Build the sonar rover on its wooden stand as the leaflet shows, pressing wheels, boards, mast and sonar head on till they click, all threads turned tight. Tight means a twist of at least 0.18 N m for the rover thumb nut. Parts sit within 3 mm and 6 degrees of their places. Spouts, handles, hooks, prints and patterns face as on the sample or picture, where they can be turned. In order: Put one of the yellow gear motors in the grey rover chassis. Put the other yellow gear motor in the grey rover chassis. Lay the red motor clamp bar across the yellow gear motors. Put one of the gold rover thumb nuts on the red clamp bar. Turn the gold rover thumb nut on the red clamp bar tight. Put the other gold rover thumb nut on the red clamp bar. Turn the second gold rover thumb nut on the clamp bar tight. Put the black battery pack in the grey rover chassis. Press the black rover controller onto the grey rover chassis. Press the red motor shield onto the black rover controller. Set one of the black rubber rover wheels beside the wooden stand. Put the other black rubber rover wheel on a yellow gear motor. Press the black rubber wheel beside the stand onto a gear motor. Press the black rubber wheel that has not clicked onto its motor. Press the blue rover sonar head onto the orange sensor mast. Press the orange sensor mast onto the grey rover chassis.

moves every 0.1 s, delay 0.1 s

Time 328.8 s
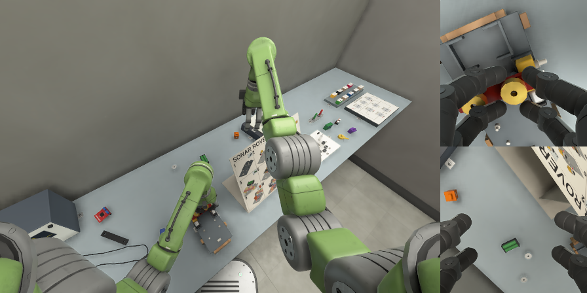C552 R529620379500600500501500400074t518455646i518545647m482545647r482455647e540581306 L484678313500600500592500539013t518515647i518486647m482486646r482514646e452641247 E500552

L500499498500442500500
L500499499500442500500
L500499499500442500500
L500500499500442500500
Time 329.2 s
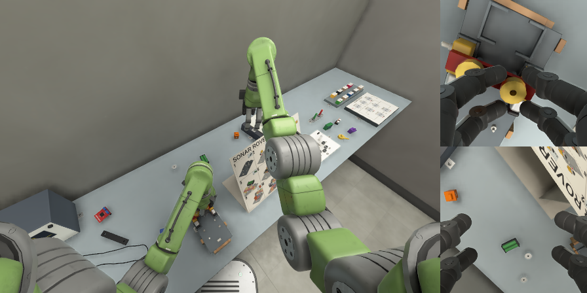C552 R529620379500600500501500400074t518455646i518545647m482545647r482455647e540581307 L484678313500600500534500594013t518515647i518486647m482486646r482514646e452637246 E500552

L500500499500442500500
L500500499500442500500
L500499499500442500500
L500499499500442500500
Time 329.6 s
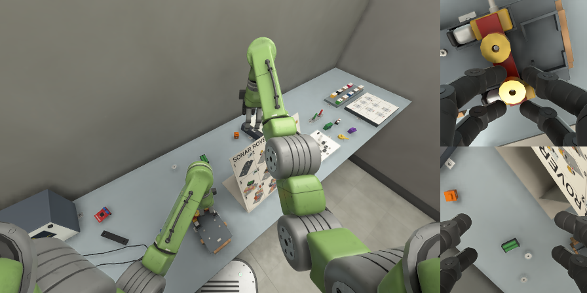C552 R529620379500600500501500400074t518455646i518545647m482545647r482455647e540581307 L484678313500600500454500589013t518515647i518486647m482486646r482514646e451633245 E500552

L500499499500442500500
L500499499500442500500
L500500499501442500500
L500500499501442500500
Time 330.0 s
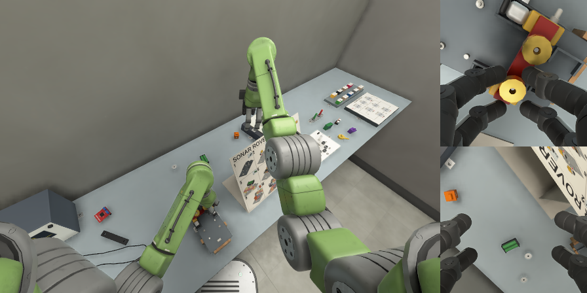C552 R529620379500600500501500400074t518455646i518545647m482545647r482455647e540581307 L484678313500600500407500536013t518515647i518486647m482486646r482514646e451630245 E500552

L500499499500442500500
L500499500500442499500
L500500499500442500500
L500500499500441500500e500494500
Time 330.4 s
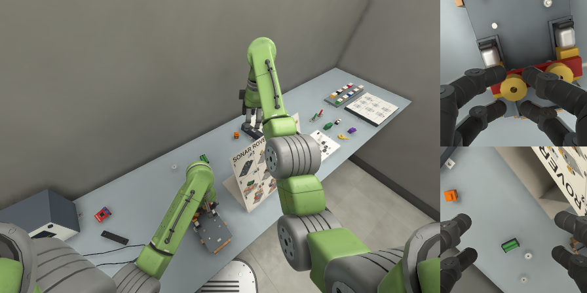C552 R529620379500600500501500400074t518455646i518545647m482545647r482455647e540581307 L484678313500600500410500456013t518515647i518486647m482486646r482514646e451626244 E500552

L500499499500442500500
L500499499500442500500
L500499499500442500500e500494500
L500500499501442500500
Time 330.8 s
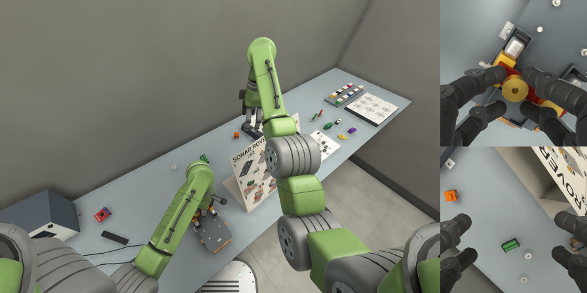C552 R529620379500600500501500400074t518455646i518545647m482545647r482455647e540581307 L484678313500600500481500402013t518515647i518486647m482486646r482514646e450622244 E500552

L500500499501441500500
Re500499501 L500499499500441500500e500497500
L500499499500442500500
L500499499500442500500
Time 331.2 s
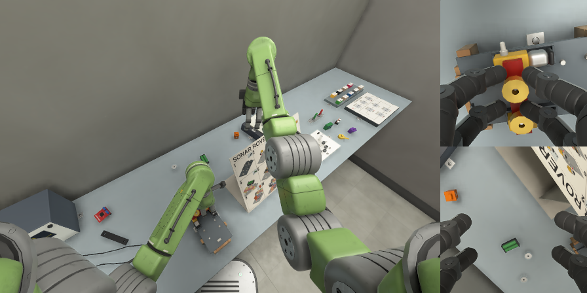C552 R529619379500600500501500400074t518455646i518545647m482545647r482455647e540580307 L484677313500600500560500420013t518515647i518486647m482486646r482514646e450619243 E500552

L500499499500442500500
L500500499500447500500
L500500499501455500500
L500499499501469500500
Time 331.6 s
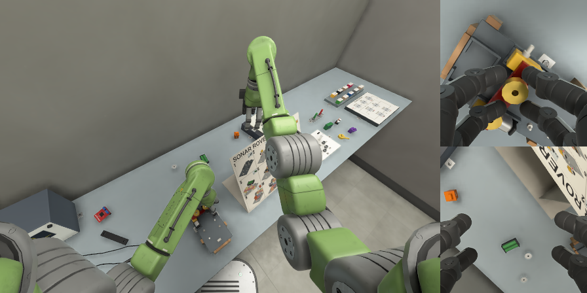C552 R529619379500600500501500400074t518455646i518545647m482545647r482455647e540580307 L484677313500600500598500482013t518515647i518486647m482486646r482514646e450615243 E500552

hold
L500500499500497500500
L500500499
L500499499500500500500
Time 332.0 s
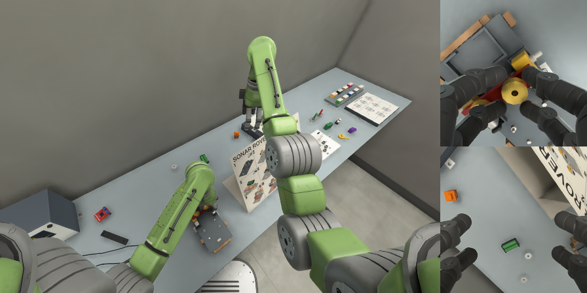C552 R529619379500600500501500400074t518455646i518545647m482545647r482455647e540580307 L484677313500600500600500494013t518515647i518486647m482486646r482514646e450614243 E500552

L500499499
Lt500494500i500505500m500504500r500495500
hold
Lt500494500i500505500m500504500r500495500
Lt500494500i500506500m500504500r500495500
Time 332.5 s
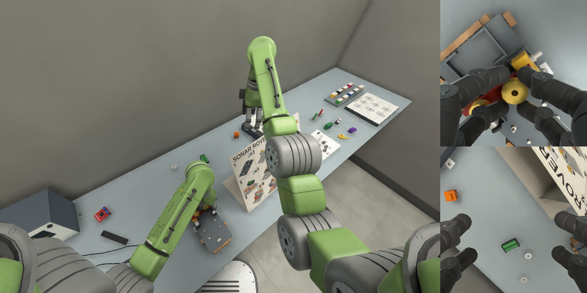C552 R529619379500600500501500400074t518455646i518545647m482545647r482455647e540580307 L484677313500600500600500494003t518509647i518490647m482489646r482510647e450614243 E500552

Li500505500m500504501r500499500
Li500505500m500505501
Lt500497498i500505498m500503498r500495498
Lt500496498i500506497m500504497r500493498
L500500499500507500500t500492496i500510494m500508495r500488495
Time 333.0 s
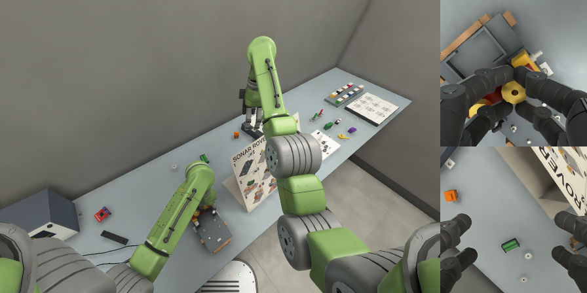C552 R529619379500600500501500400074t518455646i518545647m482545647r482455647e540580307 L484677313500600500600500494000t518506647i518493647m482493646r482508647e450614243 E500552

L500500499500520500500t500493497i500509495m500506497r500491496
L500500499500536500500t500493496i500510495m500506497r500491496
L499500499500549500500t500492496i500512494m500508496r500489495
L499500499500555500500t500491495i500514493m500510495r500487494
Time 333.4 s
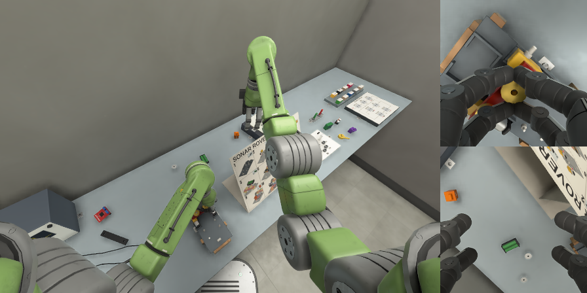C552 R529619379500600500501500400074t518455646i518545647m482545647r482455647e540580307 L484677313500600500595500468000t518505647i518494646m482494645r482507646e450615243 E500552

L500500499500557500500t500489494i500515492m500512494r500485492
L500500499500559500500t500488494i500517491m500513493r500484492
L500500500500559500500t500487493i500519490m500515492r500482490
L500500500500558500500r500483491
